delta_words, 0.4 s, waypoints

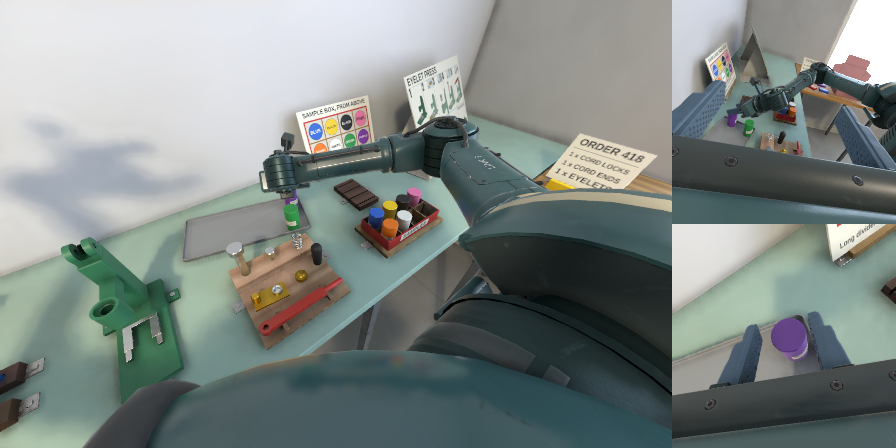R -134 374 537, -15 63 76, 98 0 20, 47. L -399 40 210, 82 7 57, 58 -7 -82, 110. Base. Head -36 45. Camera 471, 0 70 71, 100 0 0

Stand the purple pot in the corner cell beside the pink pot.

R right 1 down 29 away 1 tipaway 0 L right 0 B500500500
